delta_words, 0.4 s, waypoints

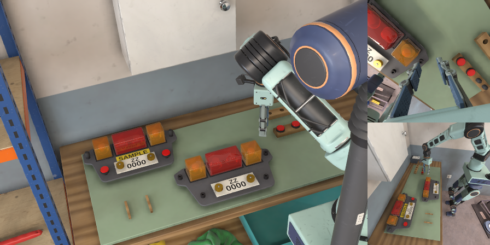R 182 1053 1206, 1 100 1, 23 -1 97, 42. Base. Camera 1187, -5 64 76, 100 8 0

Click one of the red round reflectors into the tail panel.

R right 61 down 12 away 70 ccw 22 open 2 B500500500
